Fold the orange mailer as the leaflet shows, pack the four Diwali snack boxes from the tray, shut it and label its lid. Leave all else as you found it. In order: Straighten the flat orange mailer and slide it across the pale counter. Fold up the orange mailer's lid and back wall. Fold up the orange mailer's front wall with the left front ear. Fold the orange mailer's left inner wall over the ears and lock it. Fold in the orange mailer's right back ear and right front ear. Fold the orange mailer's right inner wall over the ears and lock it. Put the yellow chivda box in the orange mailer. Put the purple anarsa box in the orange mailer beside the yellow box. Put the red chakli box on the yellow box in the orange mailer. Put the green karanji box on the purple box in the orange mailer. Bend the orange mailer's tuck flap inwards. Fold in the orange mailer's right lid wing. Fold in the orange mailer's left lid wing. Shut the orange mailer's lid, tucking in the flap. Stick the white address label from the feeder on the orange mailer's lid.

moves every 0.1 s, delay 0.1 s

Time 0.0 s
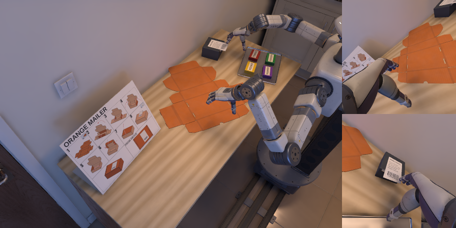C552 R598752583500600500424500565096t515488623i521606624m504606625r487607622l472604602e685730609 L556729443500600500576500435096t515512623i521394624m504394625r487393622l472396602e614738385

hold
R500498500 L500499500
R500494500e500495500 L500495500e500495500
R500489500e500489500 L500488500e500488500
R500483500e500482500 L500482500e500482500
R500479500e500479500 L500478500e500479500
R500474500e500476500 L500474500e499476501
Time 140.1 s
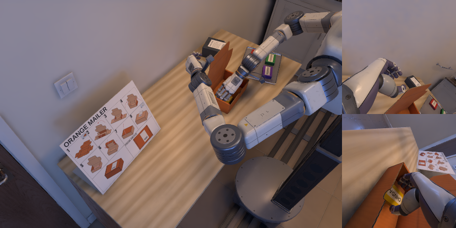C552 R571765491470593522443500418065t515507624i522589625m504586625r487586621l473589609e659692550 L535698487556539573575513436029t515475625i521431625m504431625r487430622l473428609e541672356

R515465522
R522476534i500499500
R529488543
R532495547
R533500548e541471515
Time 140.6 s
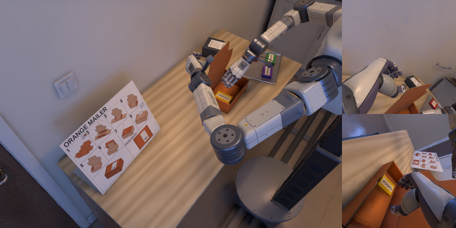C552 R580748504469593522443500418064t515507624i521586625m504586625r487586621l472590609e671679560 L535698487556539573575513436029t515475625i521431625m504431625r487430622l473428609e541672356

R532501547500501500500
R528501543500505500500
R524501536500509499500
R520501529500514499500
R516501525500518499500
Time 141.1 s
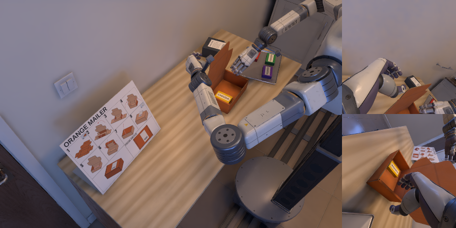C552 R595748525471593523438500422064t515507624i521586625m504586625r487586621l472590609e691669564 L535698487556539573575513436029t515475625i521431625m504431625r487430622l473428609e541672356

R514502522500520500500
R514502520500521500500t500497500i500503500m500504500r500504500l500502499
R516502519500521500500
R518503517501521500500i500503500
R523505513501521500500
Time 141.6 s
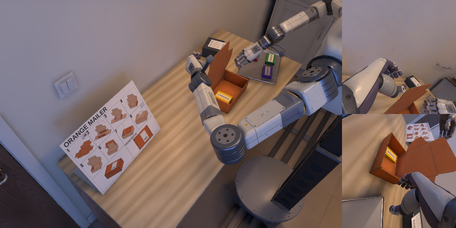C552 R604749537481593531415500447068t515505624i521588625m504589625r487589621l472591609e704672561 L535698487556539573575513436029t515475625i521431625m504431625r487430622l473428609e541672356

R527507507500521500500l501499500
R531509503500520500500
R533510502500520500500
R533510501500520500500l500499501
R533509501500520500500
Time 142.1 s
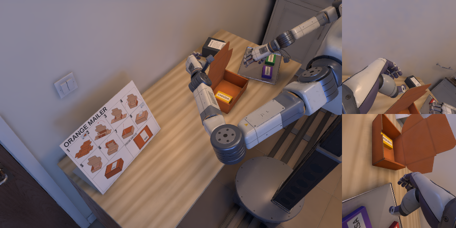C552 R618753541493593536402500480070t515504624i521589625m504590625r487590621l473590608e717675556 L535698487556539573575513436029t515475625i521431625m504431625r487430622l473428609e541672356

R534510501500521500500l500500501
R533510501500520500500l500502500
R532509501501520500500
R530509501501518500500
R523507501500514499500
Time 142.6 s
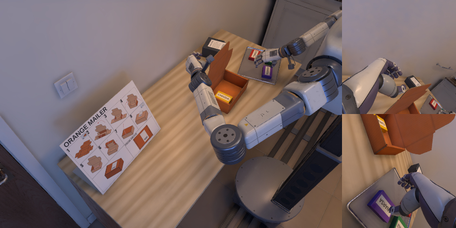C552 R636757541506593537401500516070t515504624i521589625m504590625r487590621l473591608e725676552 L535698487556539573575513436029t515475625i521431625m504431625r487430622l473428609e541672356

R516505501500509499500l500499500
R507502500500505500500
Rl500499501
Rl500499501
hold
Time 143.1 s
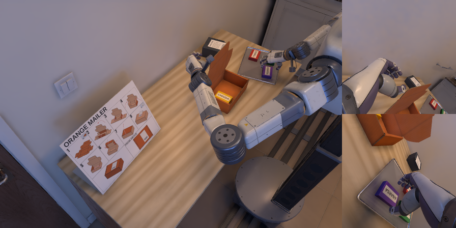C552 R643759541511593536405500531070t515504624i521589625m504590625r487590621l473591608e727676550 L535698487556539573575513436029t515475625i521431625m504431625r487430622l473428609e541672356

Rl500501500
R500502501
R500506501
R500512500e495504501
R500517500
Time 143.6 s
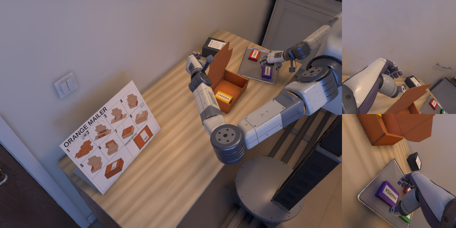C552 R643760542511593536405500530070t515504624i521589625m504590625r487590621l473591609e727676550 L535698487556539573575513436029t515475625i521431625m504431625r487430622l473428609e541672356

R499520500
R499520500
R500517500t500506500i500494500m500495500r500494500l499495501
R500511500l499495501
R500506500i500494500m500495500l499496500
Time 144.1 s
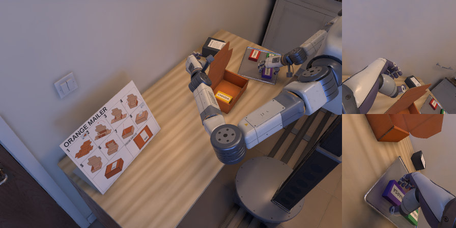C552 R643768542511593536405500530070t515504624i521589625m504590625r487590621l473591609e724681550 L535698487556539573575513436029t515475625i521431625m504431625r487430622l473428609e541672356

Rt500505500i500494500m500495500r500495500l499501499
R501502500t500505500m500495500r500495500l499503498
Ri500495500m500495500r500495500l499506498
Rt500504500i500495500m500495500r500495500l499508498
Rt500499500m501500500r500501500
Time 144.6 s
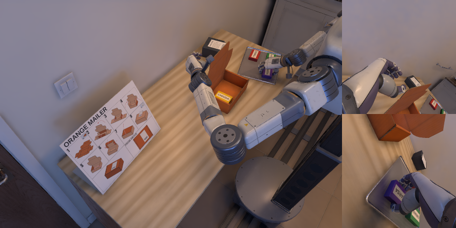C552 R642770541511593536405499530054t515512624i521582625m504581625r487581621l473583611e724682549 L535698487556539573575513436029t515475625i521431625m504431625r487430622l473428609e541672356

Ri501495500r500501500
hold
Rt500504500i500499500m500498500
R501501500t500509500i500497500m500497500r500499500
R501496500t501514499i500494500m500496500
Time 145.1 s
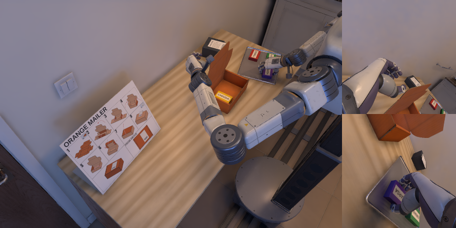C552 R642770542510593536405499530055t515511624i521581625m504581625r487581621l472590609e724682549 L535698487556539573575513436029t515475625i521431625m504431625r487430622l473428609e541672356

R501489501t501512499m500496499
R498477501500499499500i500493500m500495499r500498500
R495470500500497499500t500511499
R488471499500493500500i500493499
R481477498500488500500
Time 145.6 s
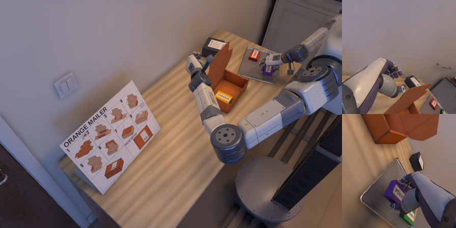C552 R642763542511593536404500529051t516514625i521580626m504580625r487580621l472590609e726677550 L535698487556539573575513436029t515475625i521431625m504431625r487430622l473428609e541672356

R473484498500484500500
R469489499500482500500
R468491500500481500500
R468491499500480500500
R468491499500480500500
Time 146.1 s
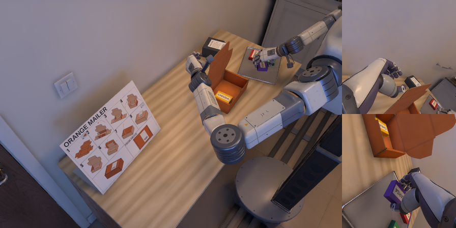C552 R628755541501593537400501502051t516514625i521580625m504580625r487580622l472590609e722676553 L535698487556539573575513436029t515475625i521431625m504431625r487430622l473428609e541672356

R468491498499481501500
R468491498499481501500
R469492498500480500500e476494511
R470493496500480500500
R474494493500480500500
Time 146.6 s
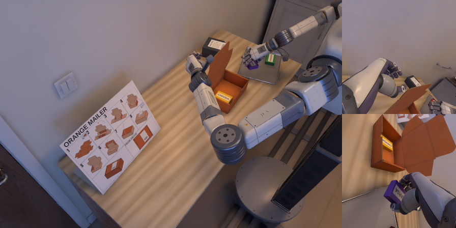C552 R612751540488593535405500468051t516514625i521580625m504580625r487580622l472590609e712675558 L535698487556539573575513436029t515475625i521431625m504431625r487430622l473428609e541672356

R479495488500480500500
R484497484500481500500
R487498481500481500500
R487498480500481500500
R486498479500481501500
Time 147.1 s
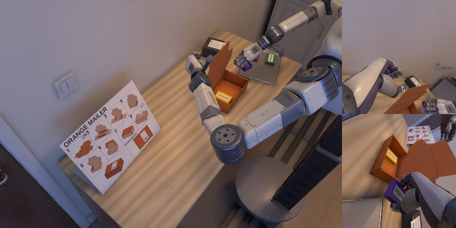C552 R601749534478593529422501438051t516514625i521580625m504580625r487580622l472590609e701671562 L535698487556539573575513436029t515475625i521431625m504431625r487430622l473428609e541672356

R485499478500482500500
R482499472500485500500
R478500468500490500500e465504500
R475503462500494500500t499511498
R475504463
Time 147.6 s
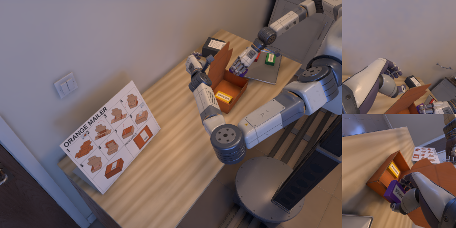C552 R592748521470593522441500419051t516514625i521580625m504580625r487580622l472590609e686670564 L535698487556539573575513436029t515475625i521431625m504431625r487430622l473428609e541672356

R480505470
R487505480
R494503491
hold
hold
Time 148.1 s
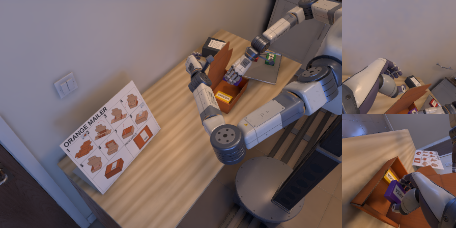C552 R583750508470593522443501418051t515514624i521580625m504580625r487580622l472590609e674677561 L535698487556539573575513436029t515475625i521431625m504431625r487430622l473428609e541672356

hold
hold
R500505498
R500512497500501500500
R499522497
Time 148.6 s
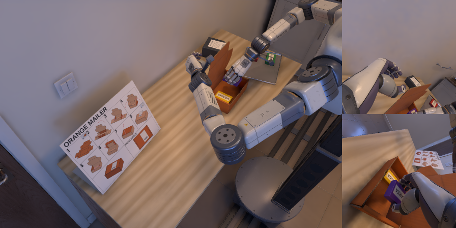C552 R583752508470593522443500418051t515514624i521580625m504580625r487580622l472590609e674678561 L535698487556539573575513436029t515475625i521431625m504431625r487430622l473428609e541672356

R499529498500501500500
R500533498
R500532499
R500526500
R500519500
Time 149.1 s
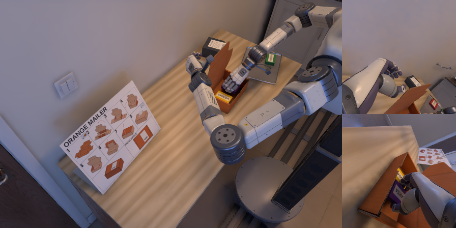C552 R582766507470593522442500419051t515514624i521580625m504580625r487580622l472590609e673686557 L535698487556539573575513436029t515475625i521431625m504431625r487430622l473428609e541672356

R501512500
R500507500
hold
hold
hold
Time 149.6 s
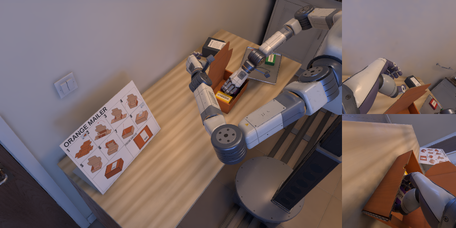C552 R583770507469593522442500419051t515513624i521579625m504579625r487580622l472590609e672689555 L535698487556539573575513436029t515475625i521431625m504431625r487430622l473428609e541672356

hold
hold
R500500500500500500500
hold
Rt501513499
